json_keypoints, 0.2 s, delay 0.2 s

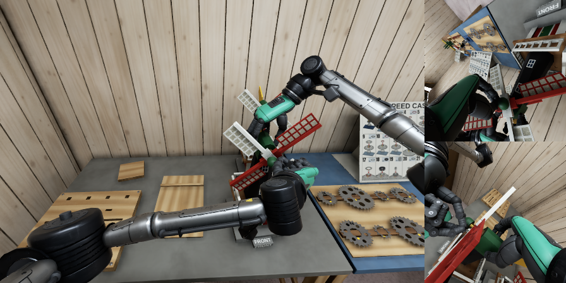R 553 -186 1173, 0 0 -100, -9 100 0, 43, tips 19 18 124, 23 77 126, 6 75 125, -10 43 56, -22 42 51. L 467 -199 1167, 100 0 -4, 2 86 51, 0, tips 12 -46 119, 19 -51 124, 6 -53 123, -10 -43 56, -22 -41 51. Base. Head -3 31. Camera 96 -5 1470, 84 -4 -53, -5 -100 0
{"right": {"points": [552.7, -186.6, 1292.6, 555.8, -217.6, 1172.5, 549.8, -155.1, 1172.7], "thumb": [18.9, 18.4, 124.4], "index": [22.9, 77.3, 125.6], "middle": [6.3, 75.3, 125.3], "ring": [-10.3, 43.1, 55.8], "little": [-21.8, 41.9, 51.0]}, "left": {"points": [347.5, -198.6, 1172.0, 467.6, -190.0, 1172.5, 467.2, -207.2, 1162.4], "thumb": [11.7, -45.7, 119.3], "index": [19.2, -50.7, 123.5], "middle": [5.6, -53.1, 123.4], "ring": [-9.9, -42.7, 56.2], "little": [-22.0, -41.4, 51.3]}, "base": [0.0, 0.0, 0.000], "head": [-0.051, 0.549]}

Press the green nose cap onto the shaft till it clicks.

{"right": {"points": [553.0, -187.4, 1291.2, 555.3, -211.5, 1171.2, 550.6, -163.5, 1171.2], "thumb": [17.7, 58.6, 109.3], "index": [21.0, 52.4, 119.6], "middle": [5.2, 54.9, 118.9], "ring": [-10.4, 43.2, 55.4], "little": [-22.0, 41.8, 51.5]}, "left": {"points": [349.8, -202.7, 1173.6, 469.8, -193.6, 1174.1, 469.5, -210.8, 1163.9], "thumb": [19.7, -69.4, 106.6], "index": [19.3, -34.6, 116.4], "middle": [5.0, -37.1, 114.7], "ring": [-10.0, -42.9, 55.9], "little": [-21.4, -41.6, 52.2]}, "base": [0.0, 0.1, 0.000]}
